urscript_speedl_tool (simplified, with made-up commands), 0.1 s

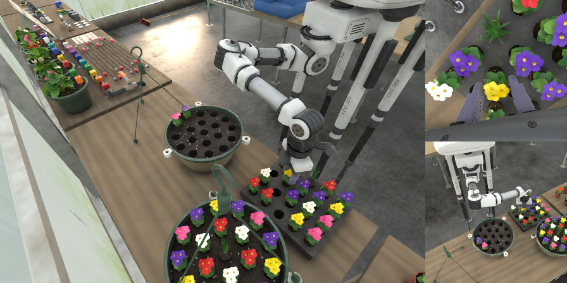R 220 621 421, 1 100 1, 14 0 -99, 39. Base. Camera 1557, -4 73 68, 100 5 0

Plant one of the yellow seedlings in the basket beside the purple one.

speedl(in_tool([0.000, 0.000, 0.000, 0.00, 0.00, 0.00]), a=5)
rq_move(172)
set_base([0.000, 0.000, 0.00])
